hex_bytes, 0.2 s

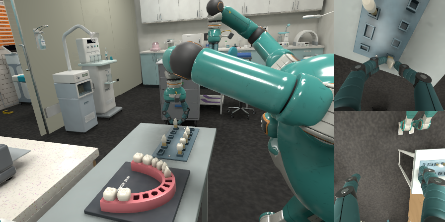R 210 139 1011, 0 100 0, -30 0 -95, 126, tips 0 -75 146, 12 74 147, -12 74 147. L 19 346 843, 0 100 0, -100 0 -4, 23, tips 0 18 146, 12 -13 146, -12 -31 147. Base. Camera 391, -2 34 94, 100 6 0

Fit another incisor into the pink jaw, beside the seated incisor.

8008008008008008000008008008008008008008008008008007FF7E5800800800DA48007E97F680080D800800800800800800800
